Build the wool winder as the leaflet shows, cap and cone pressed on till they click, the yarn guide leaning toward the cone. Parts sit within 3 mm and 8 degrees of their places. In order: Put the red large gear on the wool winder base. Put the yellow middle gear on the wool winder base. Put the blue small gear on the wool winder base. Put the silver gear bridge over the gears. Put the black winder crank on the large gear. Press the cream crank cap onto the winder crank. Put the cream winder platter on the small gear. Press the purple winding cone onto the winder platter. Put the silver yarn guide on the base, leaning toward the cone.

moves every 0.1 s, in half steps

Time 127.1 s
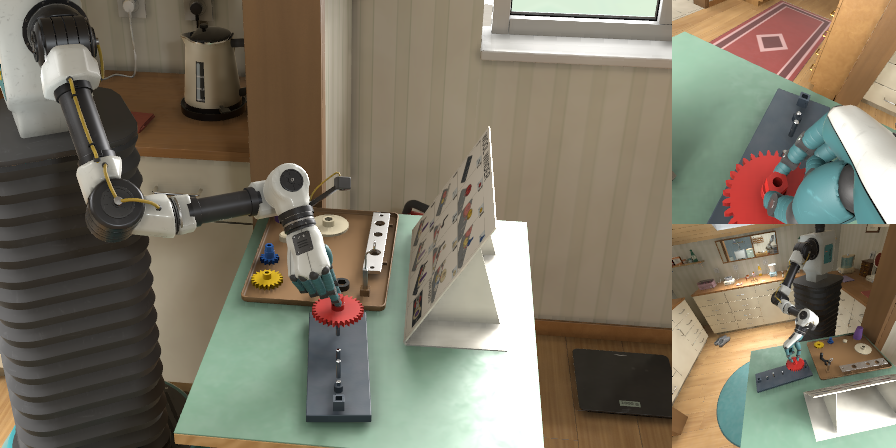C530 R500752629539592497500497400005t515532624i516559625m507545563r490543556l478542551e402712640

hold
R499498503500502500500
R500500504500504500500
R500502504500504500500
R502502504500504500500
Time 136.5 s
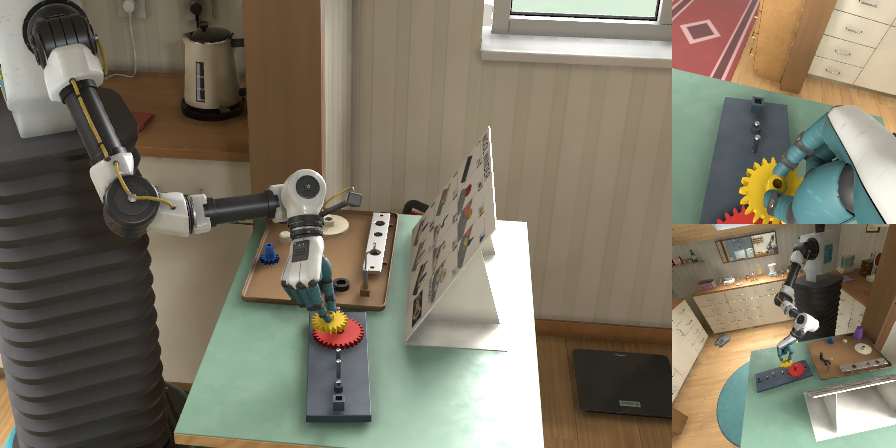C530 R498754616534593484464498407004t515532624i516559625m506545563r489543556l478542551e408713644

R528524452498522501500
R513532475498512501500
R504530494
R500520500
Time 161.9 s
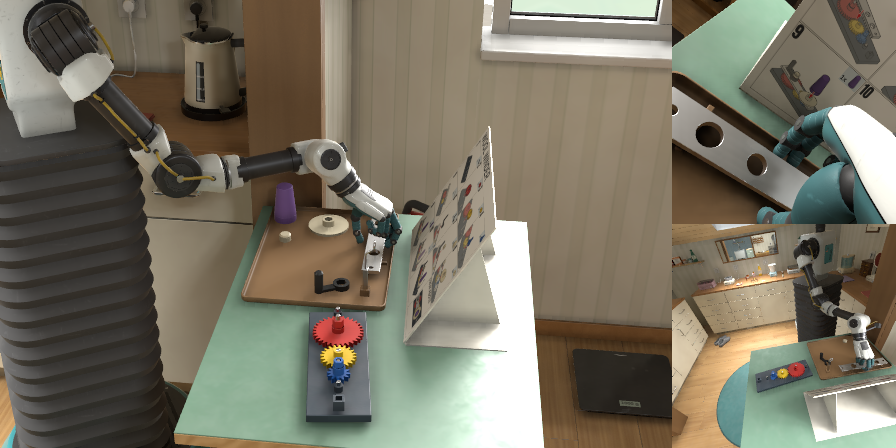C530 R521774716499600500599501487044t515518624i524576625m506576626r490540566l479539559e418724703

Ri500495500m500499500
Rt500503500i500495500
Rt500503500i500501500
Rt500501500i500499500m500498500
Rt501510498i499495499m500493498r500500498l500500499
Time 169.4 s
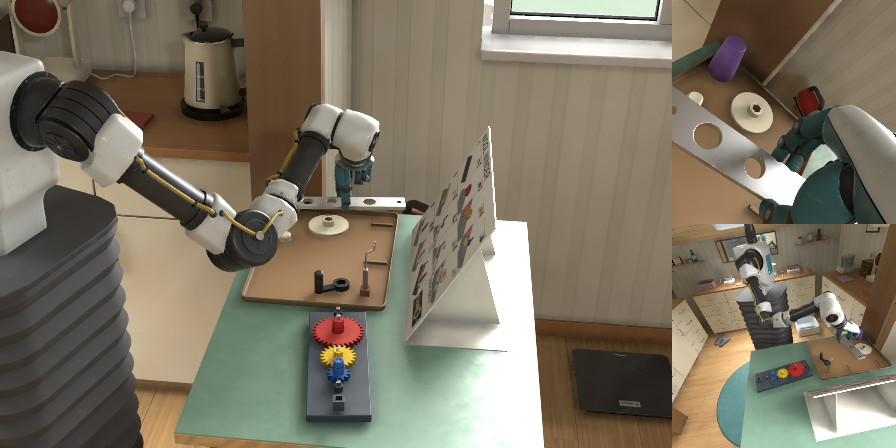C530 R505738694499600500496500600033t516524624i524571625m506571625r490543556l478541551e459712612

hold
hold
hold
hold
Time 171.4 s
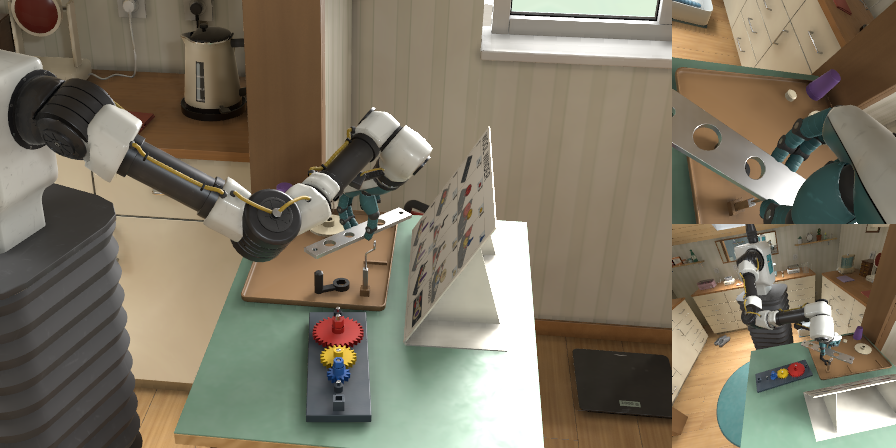C530 R512738663500600500432500573033t515524624i524571625m506571625r490543556l478541551e471697596

R494500425498458499500
R489500421500458500500
R486500418500456500500
R482500417500456500500
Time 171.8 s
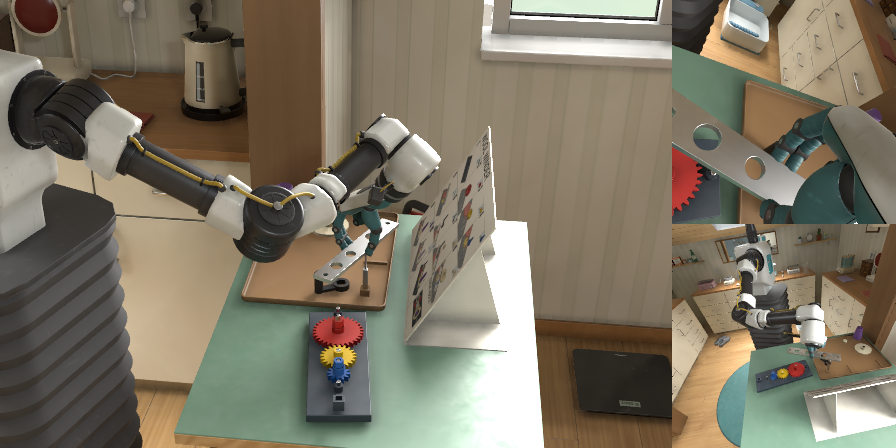C530 R510738648501600500413501550033t515524624i524571625m506571625r490543556l478541551e473691588

R478502418498456499500
R475508414498458499500
R473516412498458499500
R471528411499458502500
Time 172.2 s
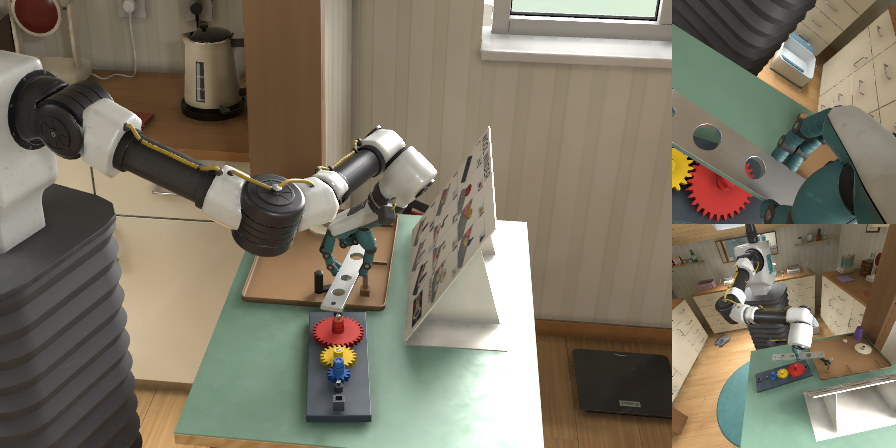C530 R506740631502600500403502523033t515524624i524571625m506571625r490543556l478541551e474680576

R469540417499460502500
R475554433499466502500
R480564450500476500500
R488564471500486500500
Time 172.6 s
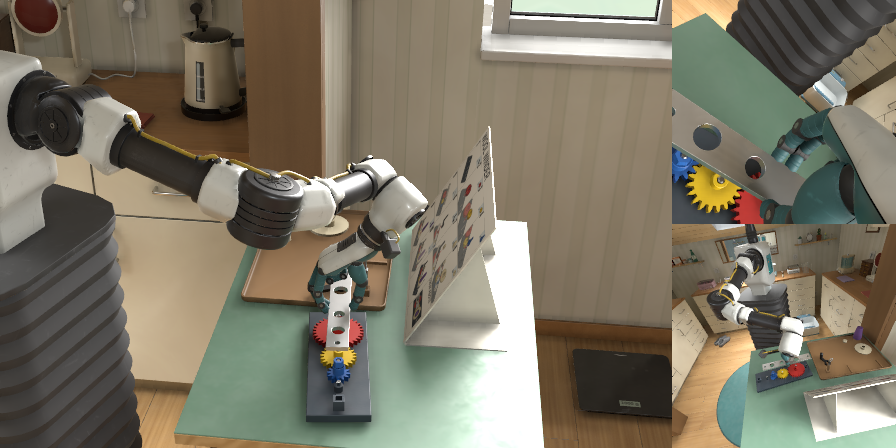C530 R502751618501600501400501502033t515524624i524571625m506571625r490543556l478541551e473674571

R493554487
R496538499
R498524499498498499500
R497510501
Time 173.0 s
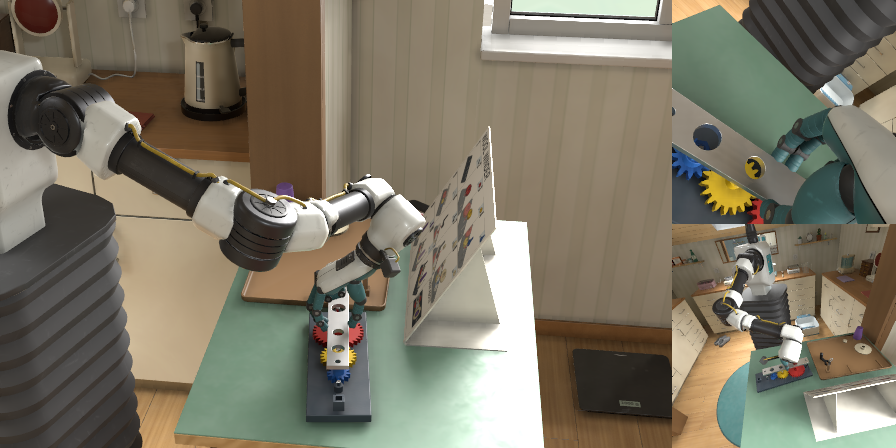C530 R501758617501600500400501500033t515524624i524571625m506571625r490543556l478541551e470684571

R497504501
hold
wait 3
R499504502
hold
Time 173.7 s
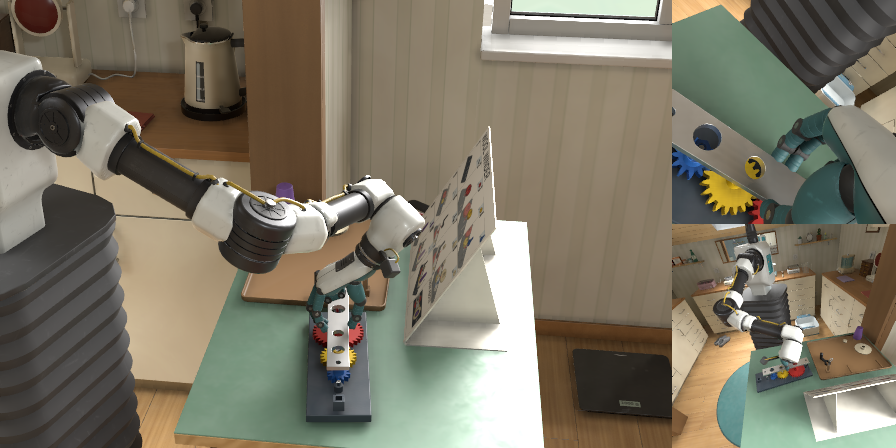C530 R501758617501600500400501500033t515524624i524571625m506571625r490543556l478541551e470685572

R499504502
hold
hold
hold
R497502501
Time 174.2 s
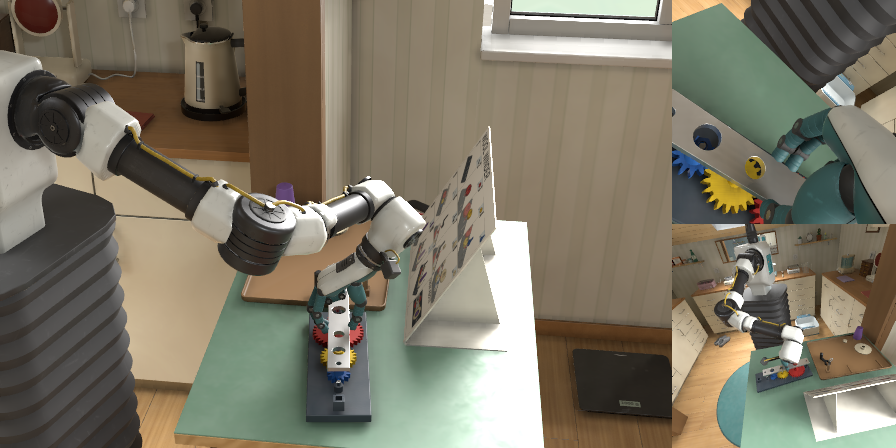C530 R502759617501600500400501500033t515524624i524571625m506571625r490543556l478541551e470686572

R497506503501500498500
R497510503503500499500
R497512501503500499500
R497512501
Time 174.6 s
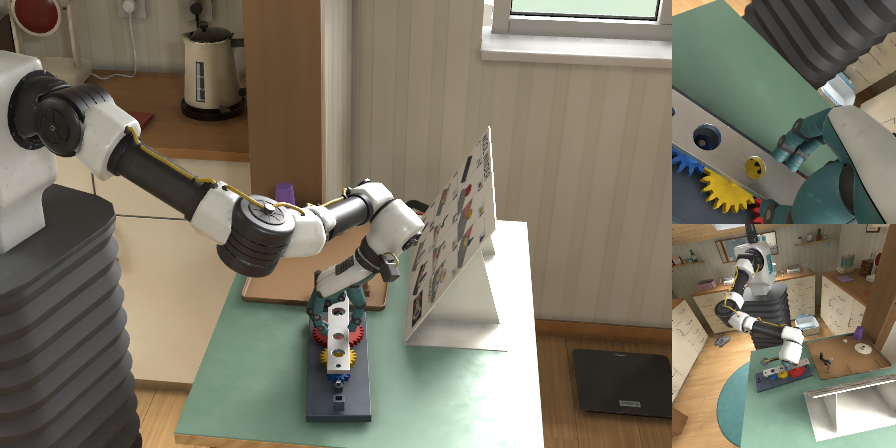C530 R502760617502600501400502500033t515524624i524571625m506571625r490543556l478541551e469687572

R497512501
R497512501t503523493m499489497
R497512501
R497512501
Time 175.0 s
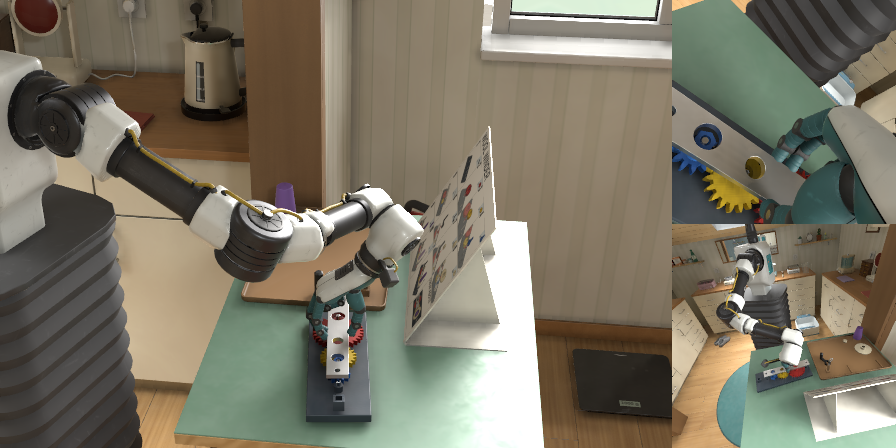C530 R501763617502600501400502500033t515524624i524571625m506571625r490543556l478541551e468689573

R499510502
hold
R497502501
hold
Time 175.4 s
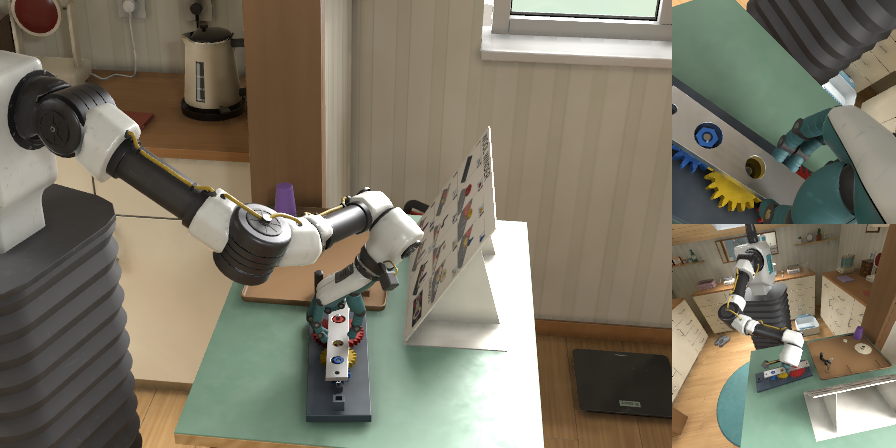C530 R501764617502600501400502500033t516524624i524571625m506571625r490543556l478541551e468691573

hold
R498500499501498498500
R498502499503496499500
R498506499503494499500
R499510502
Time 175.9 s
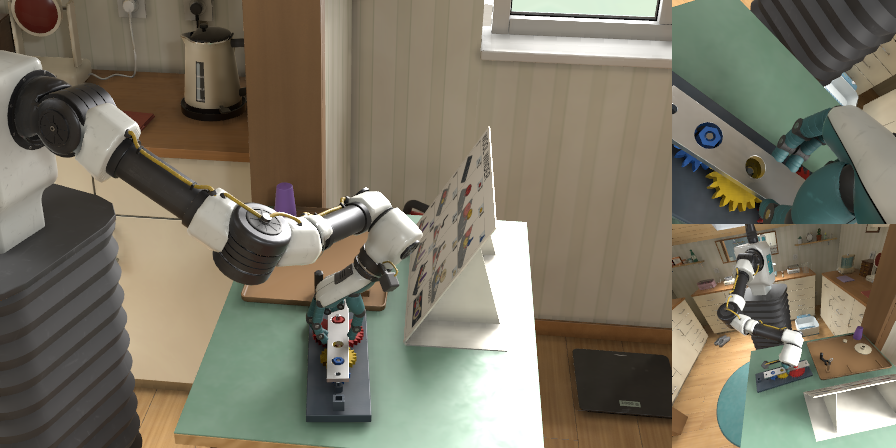C530 R501765617502600503400502497033t516524624i524571625m506571625r490543556l478541551e468691573

R499512502
R499514502
R497514501
R497514501
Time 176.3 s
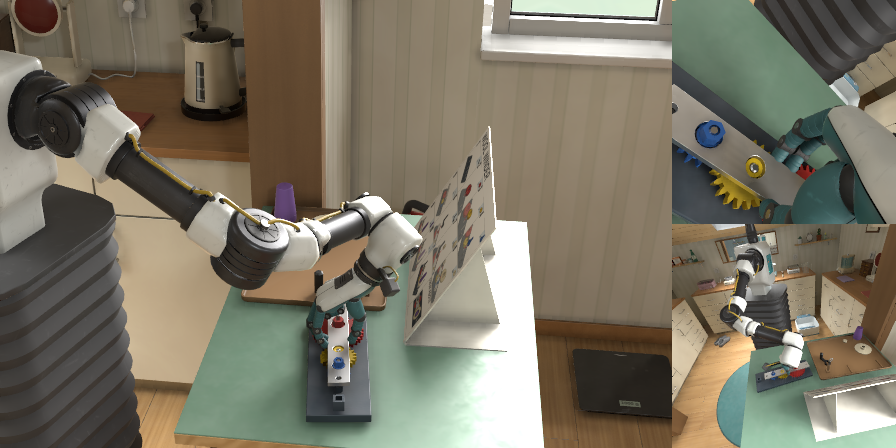C530 R501767617502600503400502497033t516524624i524571625m506571625r490543556l478541551e466694574

R497510501
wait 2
R497500501t501520495i499489498m500491497
Rt500508498i499495499m500496499
Rt500499500i500501500m500501500
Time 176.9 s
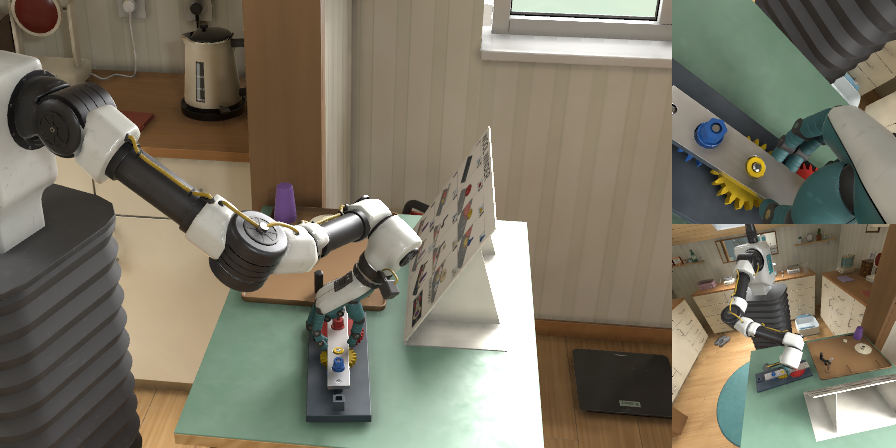C530 R501768617502600503400502497033t516524624i524571625m506571625r490543556l478541551e466695575

R500500500t500497500i500503500m500503500
Rt500496500i500505500m500505500
Rt500494500i500506500m500506500r500498503l500500502
R497500501t500496500m500503500r500499503l500499503
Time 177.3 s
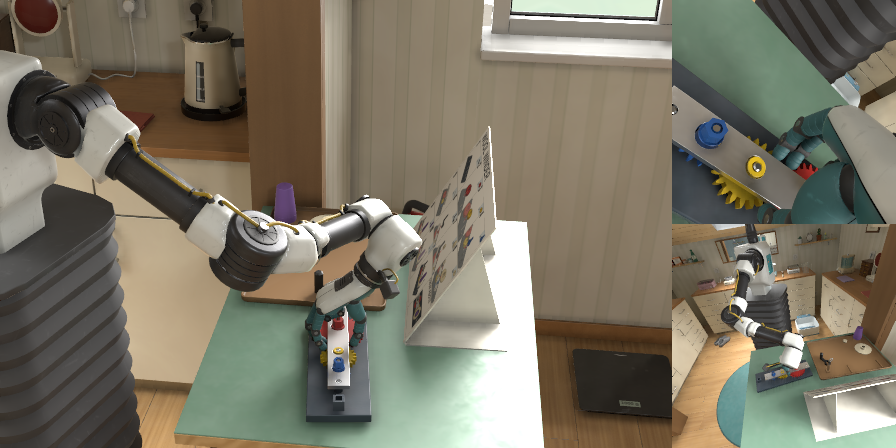C530 R501768617502600503400503497043t515519624i524576625m506576625r490543556l478541551e466695575

Ri500502500r500498506l501498506
Ri500499500
R499496502l500500503
R499488502r500500502l500500502
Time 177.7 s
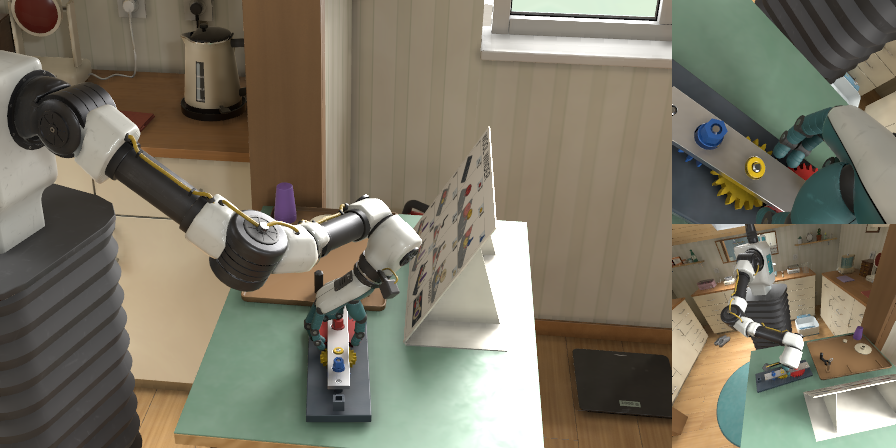C530 R501768617502600503400503497046t515516624i524578625m506577625r490541562l479539557e466694574

R499474510502504501500r500500502l500500502
R499460525506512500500r500500502
R499458550510524501500r500500502
R498468579515536500500
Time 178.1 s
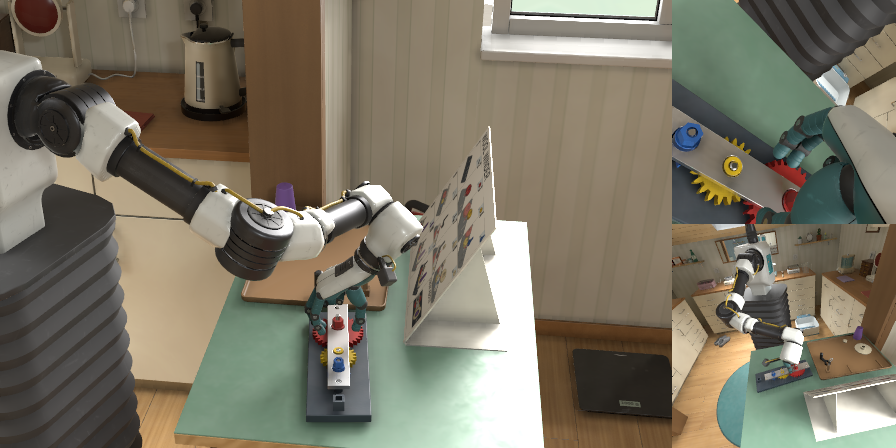C530 R502761622503600506400503505046t515516624i524577625m506577625r490541565l478539559e469688572

R499482604521546500500r500499501
R498492613523552499500
R498498615522554496500
R498500615523554495500
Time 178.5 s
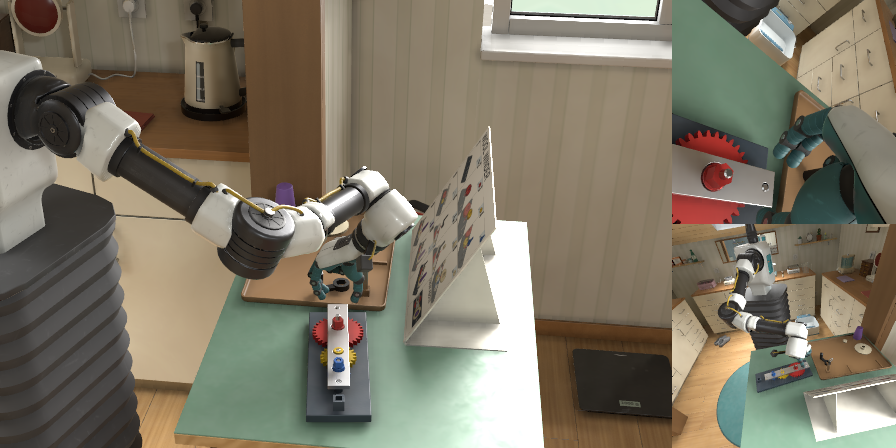C530 R502758643507598518407500538046t515516624i524577625m506577625r490540566l478539559e469690574

R499504617521552492500
R497508616522552490500
R497512610521550488500
R496518599519546487500
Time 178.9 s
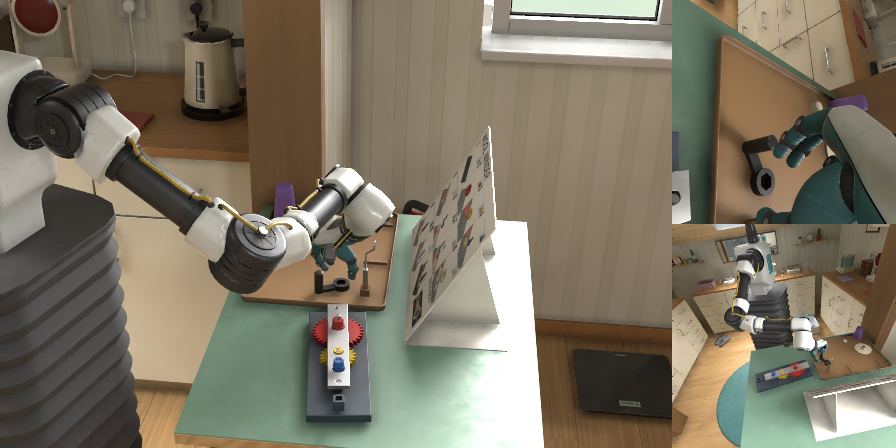C530 R502759666521594526426498567046t515516624i524577625m506577625r490540566l478539559e464699577

R497526575514534490500
R497540543506518494500
R500544515
R499536504501502498500
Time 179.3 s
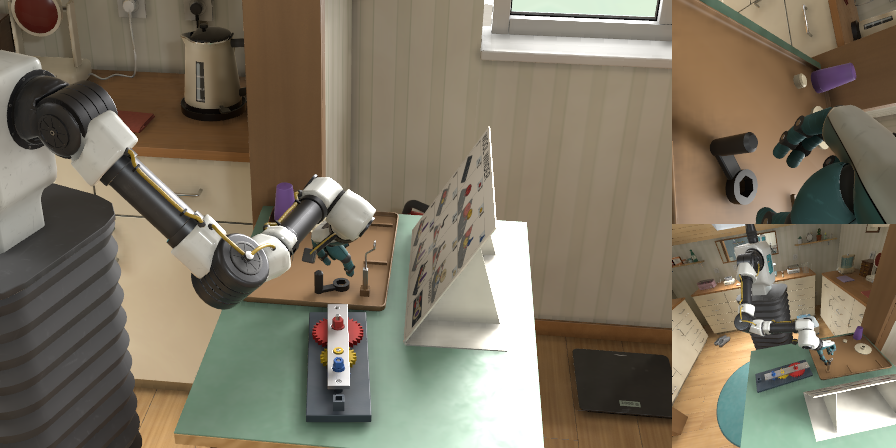C530 R502765676529592527437497577046t515516624i524577625m506577625r490540566l478539559e457711584

R500520500
hold
R498502499
hold
hold
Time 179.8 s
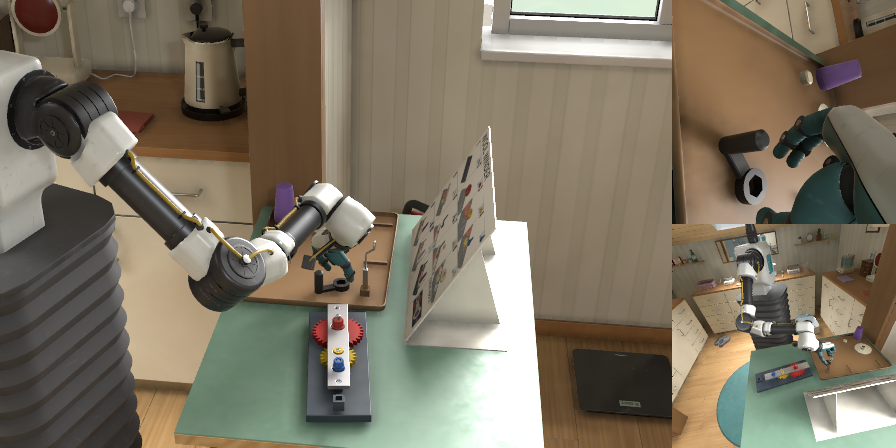C530 R502768676529592527437497578046t515516624i524577625m506577625r490540566l478539559e456712584

hold
Rt500497501i499504501m500496498
Rt499488502i496514502m499480487
Rt500479500i495520500m499472471
Rt500477498i494522497m500473458
Rt500483497i494515496m501487465
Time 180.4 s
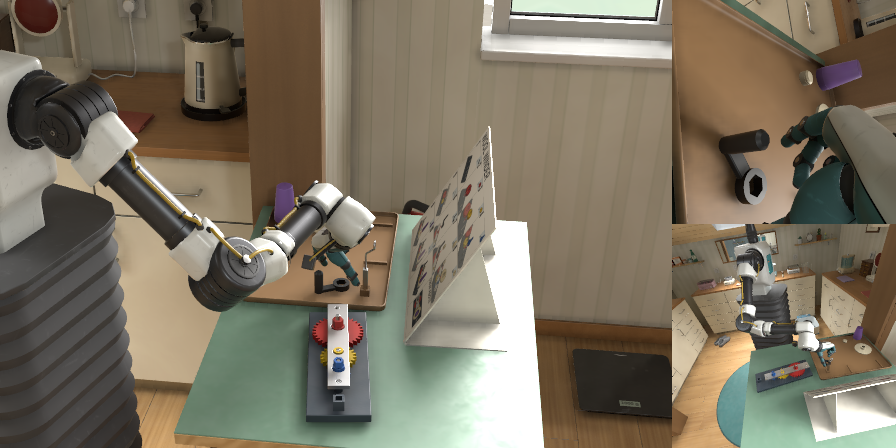C530 R502768676529592527437497578061t515497625i519598626m505548595r490540566l478539559e456712584

Rm501496480
Ri498502499m501500492
hold
hold
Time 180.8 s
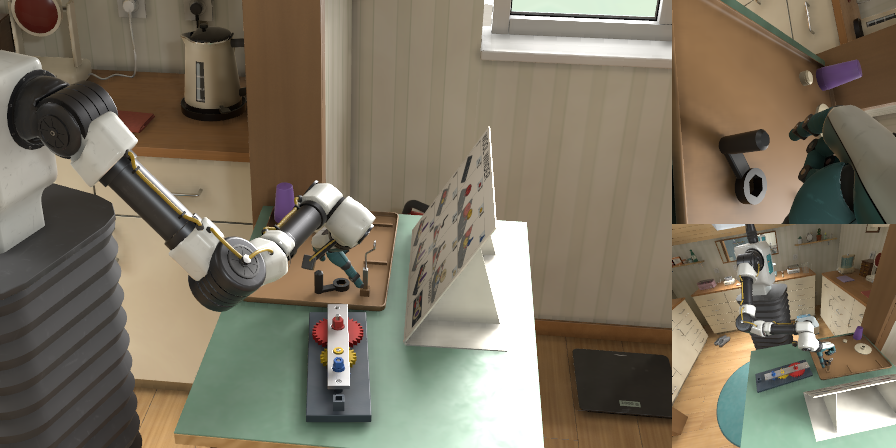C530 R502768675529592527437497578072t515488623i515606623m507544574r490540566l478539559e456712584

R497504501t500510501i500490502
Rt500517501i500481502
R500506500t500516501
Rt500513500i500488500
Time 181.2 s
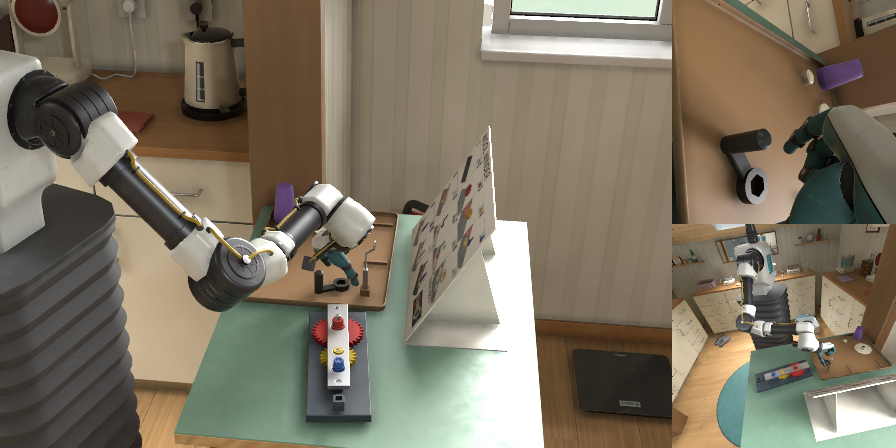C530 R502768675529592527437497578047t515504624i515588625m507544574r490540566l478539559e456712584

R499506502t500504500i500499500
Rt500509500i500493500m500499499
R497504501t500505500i500495500m500499500
R498504499t500505500
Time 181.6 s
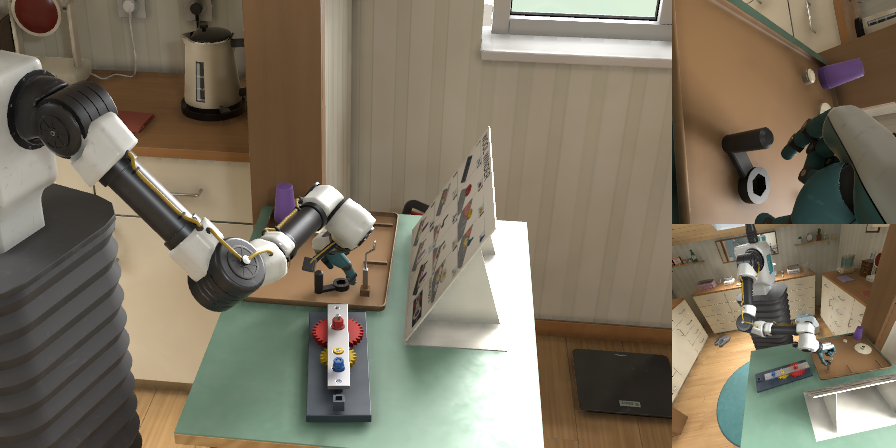C530 R502769676529592527437497578035t515512624i515582625m507543574r490540566l478539559e456712585

Rt500501500i500497500
R497504501t501511499i501488499m500500498r500501499l500500499
R497504501t500501500i500499500m500501500r500500501l500500501
R499504502i500502500r500500501
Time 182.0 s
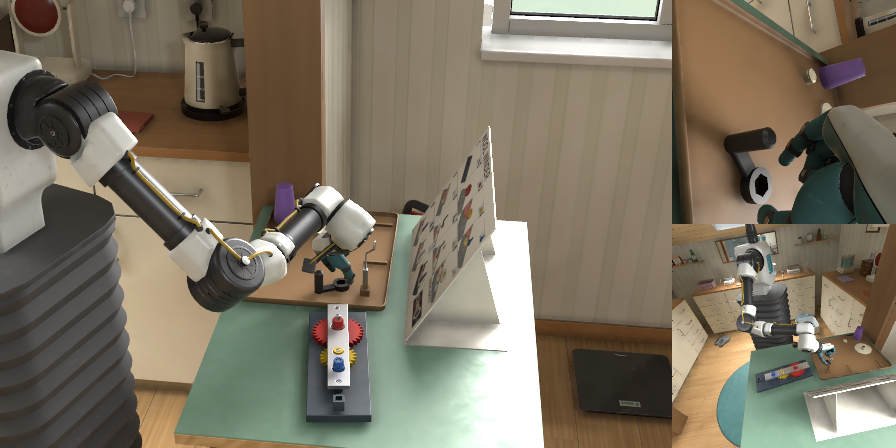C530 R502769675529592527437497578027t515518624i515575625m507544573r490540566l478539559e456713585

hold
hold
R497502501
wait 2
R497506501
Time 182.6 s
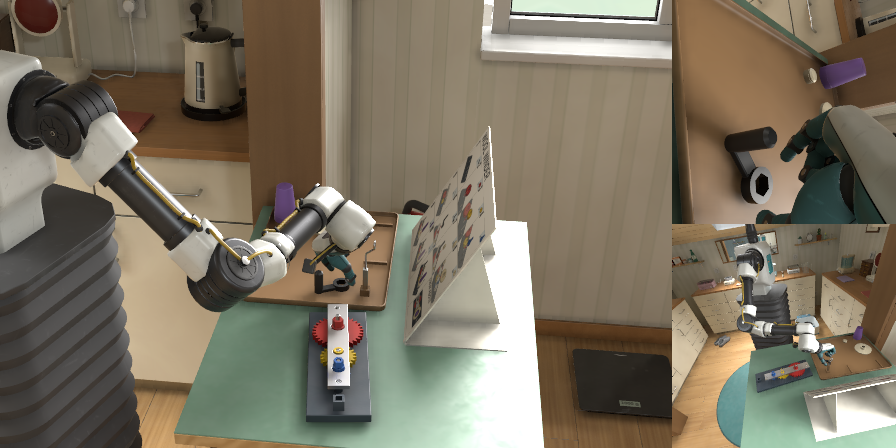C530 R502770676529592527437497578032t515515624i515579625m507544574r490540566l478539560e456713585

R497512501
R497522501
R499526502499500502500t500505500i500495500
R499522502
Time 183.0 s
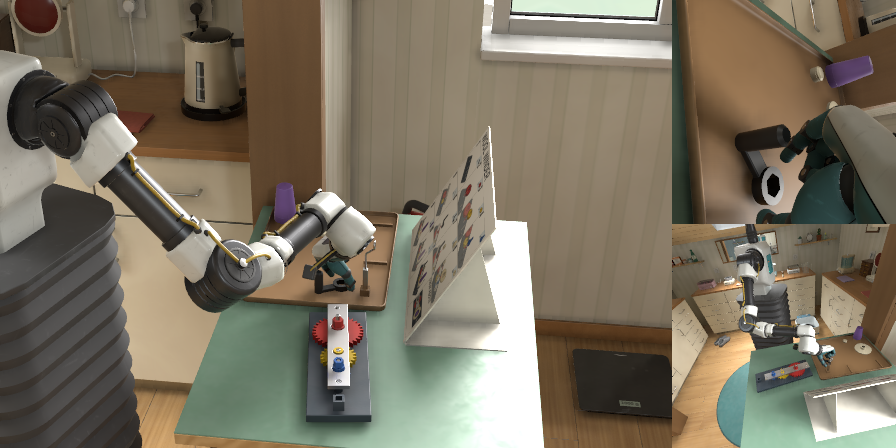C530 R502774676528592527437497578029t515517624i515576625m507544574r490540566l478539560e454715587

R499514502t500505500i500495500
R497508501t500504500i500495500
Rt500504500i500495500
Ri500495500
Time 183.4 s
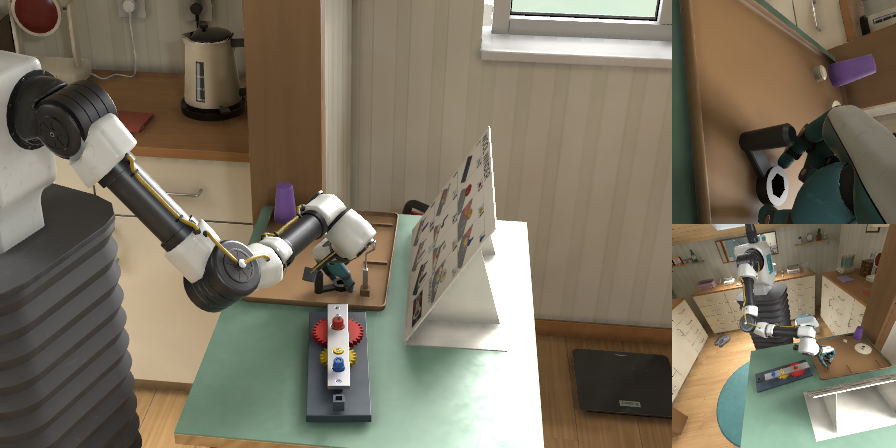C530 R502774676529592527437497578023t514519624i515570625m507544574r490540566l478539560e454715588

Rt501505500i500495500
Rt501505500i500495500
Rt501506500i500495500
Rt501502500i500499500
R497506501502500501500t501513497i501490497m500499499r500500498l501500498
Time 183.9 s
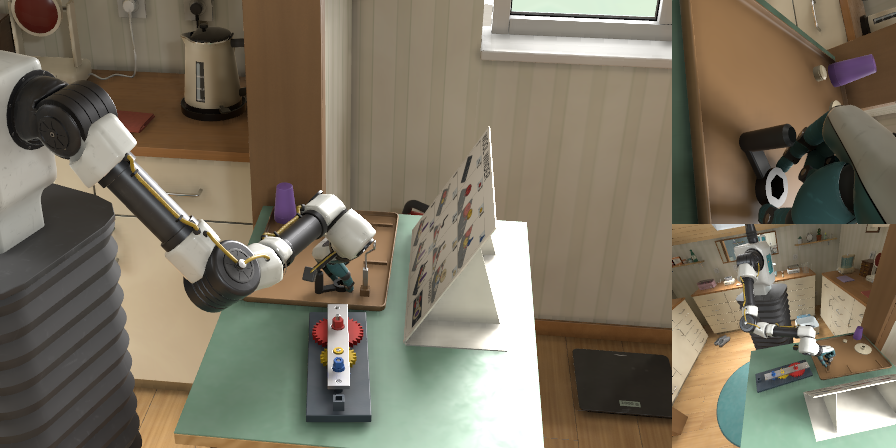C530 R502774676529592527437497578021t514520625i515566626m507544574r490540566l478539560e454715588

Rt502524494i503480493m500500497r500500497
Rt503532490i504474489r500500497l501500497
Rt504530491m500500497r500500497
R499498502t505530491i505474490m500500497r500500497l500500498
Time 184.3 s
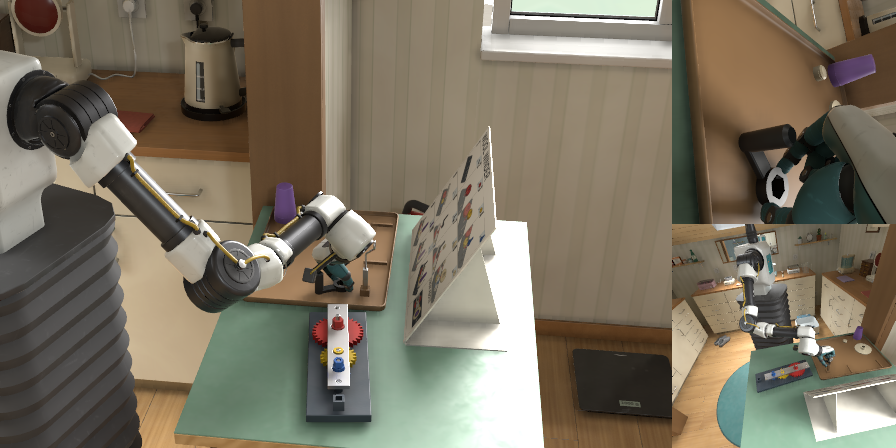C530 R502775676529592527437496578017t513522624i515564625m507544571r490540563l479539557e454715588

R497488501m500500497r500500497l500500498
R499466502t504527492i503477491m500500497r500500497l500500498
R497442501t504517496i494484494m500500497r500500497l501501498
R500416500t507513498i494487496m500500497l501501498
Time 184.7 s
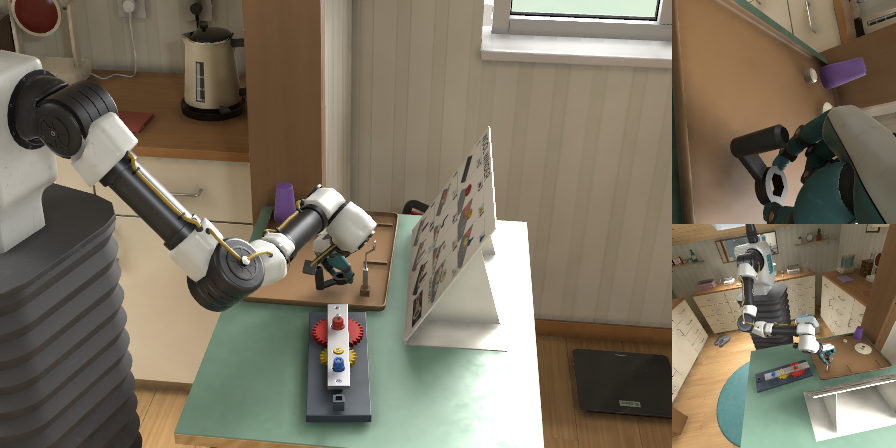C530 R502768676528592527437496578017t512523624i517565625m507544567r490540560l479540554e456712585

R498396499i500487497m500500497r500501497l500501498
R509388499500508500500t504516496i502486496m500500497l500500498
R525388495500520500500t501514497i502487497m500501498l500501498
R547406492500534500500t500515497i502485496m500501498r499501499l500501499
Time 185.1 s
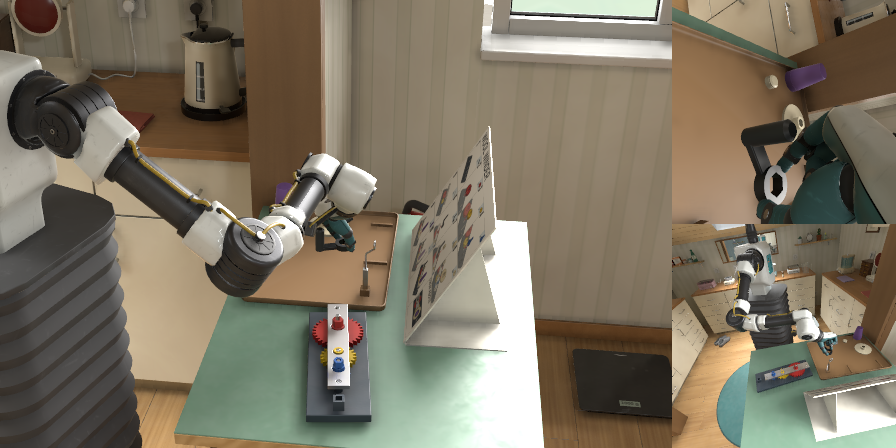C530 R505747675530592526442496581018t517523624i515566626m507544563r490541557l479541552e465697577

R565430487500548500500t499513497i502487496r499502499
R572458483500558500500t499515497i502485495
R573476481500560500500t500513497i502486496
R566488477500560500500t500516496i502484495r500501500
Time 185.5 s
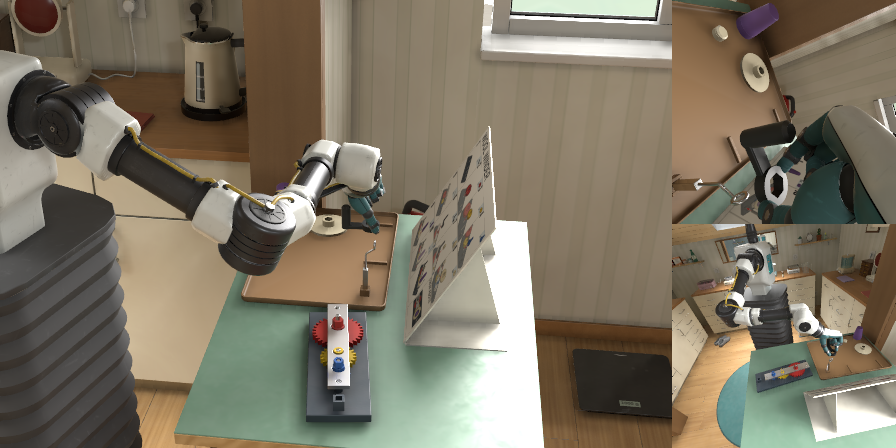C530 R519736671537592513474496597018t516522625i515566625m507545562r490542556l478542551e470687573

R559496472500562500500t501519495i503481494
R551502466501562498500t501522494i504479493
R541506463501562498500t501525493i504476491
R532508458498562499500t501527492i504473490
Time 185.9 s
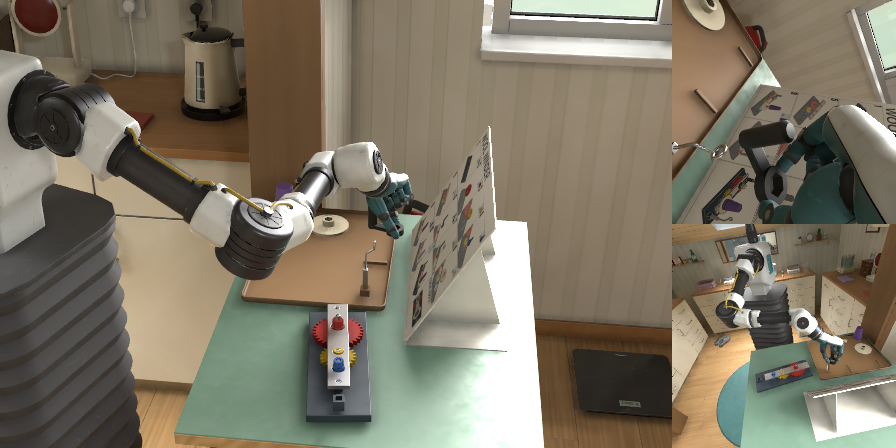C530 R530736664539592498515496599018t516523624i515566625m507545562r490543556l478542551e468688572

R525512453498562499500t502528491i505472489
R517516453498558499500
R511522453498554499500t502529491
R506526460498546499500
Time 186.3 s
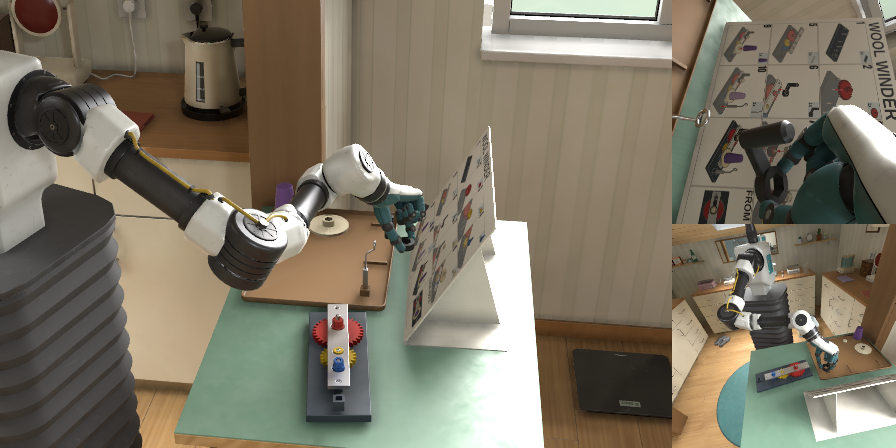C530 R534738654535592482552497585017t515523624i515565625m507545562r490543556l478542551e466693572

R504532468499536497500
R503532478501524498500
R500528487500514500500t501525493i504476491l500500499
R499518496t500517496i503483495r500501499
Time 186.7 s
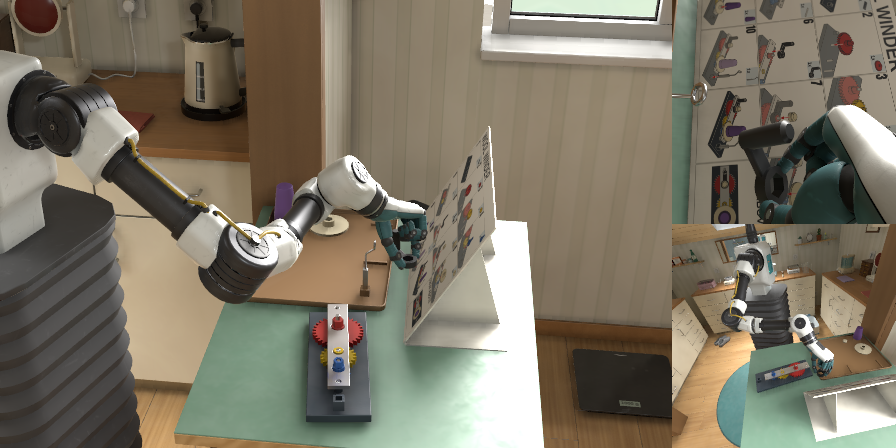C530 R534744649531592476567496574017t515523624i515565625m507545562r490543556l478542551e462700573

Rt500513497i502487496
hold
hold
hold
hold
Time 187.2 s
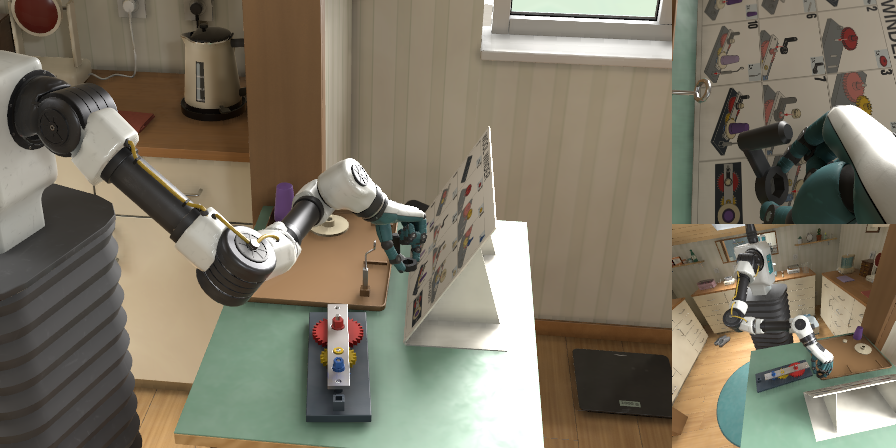C530 R534745649531592476568497573018t514522624i515566625m507545562r490544555l478542550e461701573

B503506495
B508517485
B515529475
B521539466
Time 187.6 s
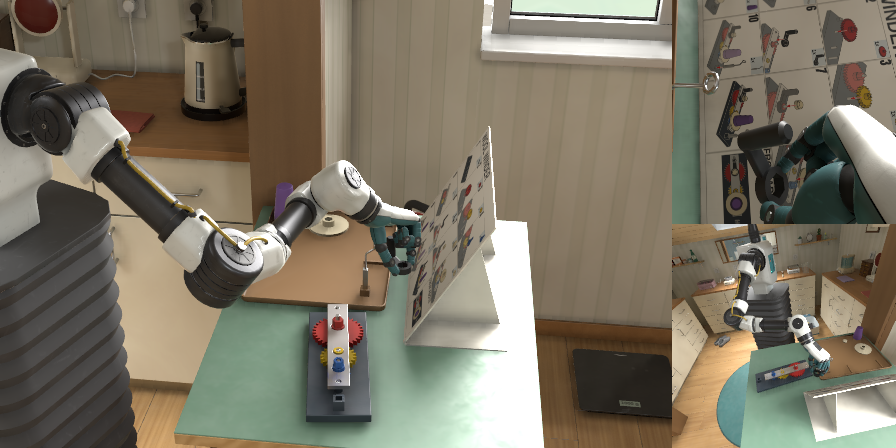C530 R530745647529592474571497570018t514522624i515566625m507545562r490544555l478542550e455701575

B526548459
B529555453
B531557450
Rt501515497i503485496 B531556449
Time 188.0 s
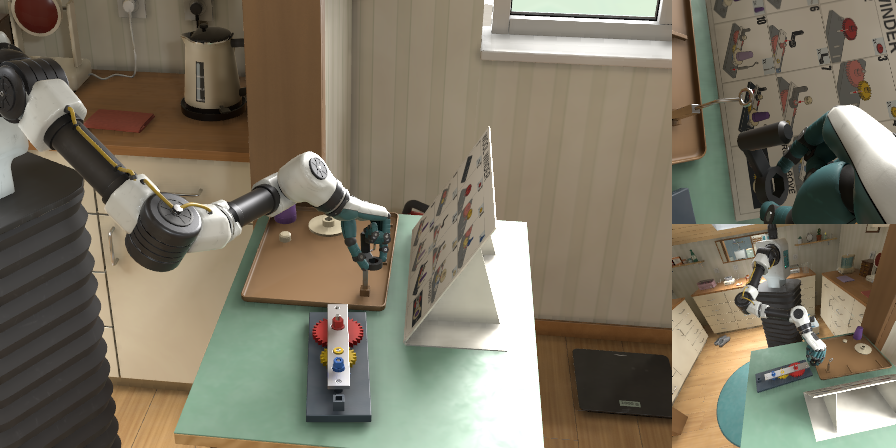C530 R517744647526592470580497559018t514522624i515566625m507545562r490544555l478542550e436697581

Rt501513497i503487496 B530554451
Ri502487496 B527549456
B523543462
R496500496t501514497 B517534471
